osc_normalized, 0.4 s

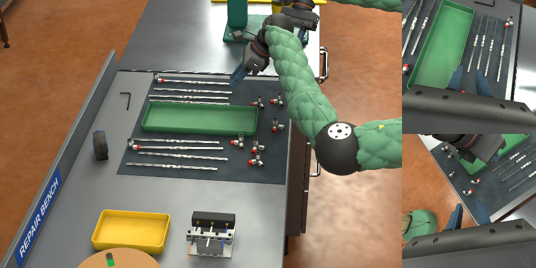R 931 342 1024, -24 59 -77, 93 37 -1, 30. L 961 530 978, 40 44 -81, 74 -67 0, 30. Camera -307 1536 1990, 66 -46 -60, -60 -80 -5

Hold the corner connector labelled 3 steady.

[0.001, -0.003, 0.000, 0.000, 0.000, -0.001, 0.45, -0.583, -0.081, -0.097, -0.053, 0.056, 0.031, 0.45]
